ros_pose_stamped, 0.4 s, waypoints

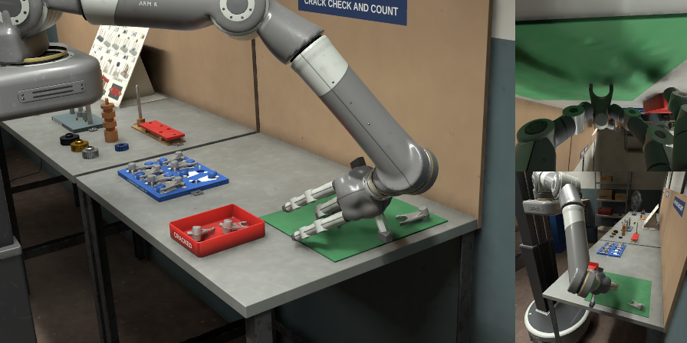R 560 -232 52, 4 82 -58, -100 6 2, 19, tips 0 -22 176, 30 95 176, 0 20 178, -30 95 176. Base. Camera -252 -1370 652, 46 82 -34, 86 -50 -5
pose: {position: {x: 0.5602, y: -0.2321, z: 0.0522}, orientation: {x: -0.605, y: 0.649, z: 0.323, w: 0.329}}
gripper: {position: 0.0189}
thumb: {thumb_x: 0.0000, thumb_y: -0.0225, thumb_z: 0.1755}
index: {index_x: 0.0303, index_y: 0.0950, index_z: 0.1763}
middle: {middle_x: 0.0000, middle_y: 0.0197, middle_z: 0.1781}
ring: {ring_x: -0.0303, ring_y: 0.0947, ring_z: 0.1762}
base: {forward: 0.0000, left: 0.0000, turn_left: 0.000}

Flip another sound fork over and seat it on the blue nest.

pose: {position: {x: 0.5586, y: -0.2451, z: 0.0460}, orientation: {x: -0.643, y: 0.696, z: 0.229, w: 0.223}}
gripper: {position: 0.0040}
thumb: {thumb_x: 0.0000, thumb_y: -0.0150, thumb_z: 0.1725}
index: {index_x: 0.0303, index_y: 0.0946, index_z: 0.1765}
middle: {middle_x: 0.0000, middle_y: 0.0070, middle_z: 0.1737}
ring: {ring_x: -0.0303, ring_y: 0.0946, ring_z: 0.1763}
